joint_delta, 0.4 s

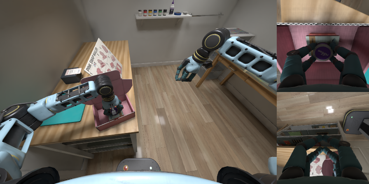R joints 96 57 -85 97 99 -86 -141, 522 -236 201, 14 21 -97, -99 0 -14, 0, tips 19 -7 130, 19 6 131, -19 6 130, -19 -7 130. L joints 59 45 -69 117 69 -98 1, 403 146 48, 0 1 -100, -41 91 1, 31, tips 19 23 130, 19 -24 131, -19 -24 131, -19 24 131. Torso joints 713. Base. Head 0 50. Camera 131 0 549, 64 0 -77, 0 -100 0

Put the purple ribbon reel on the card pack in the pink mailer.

R500500500500500500500500t500501499i500496498m500497498r500503498 L495502498499494507497507t500505500i500495500m500495500r500505500 B500500500
